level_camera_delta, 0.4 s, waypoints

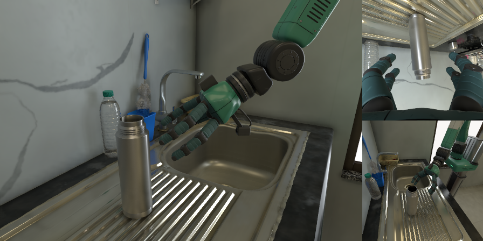R -19 202 481, -81 58 -10, 5 -9 -99, 110, tips 18 -63 147, 18 63 147, -18 63 147, -18 -63 147. Camera 1191, 0 33 94, 100 0 0

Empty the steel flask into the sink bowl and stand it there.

R500507508508495521501t500500500i500500500m500500500r500500500
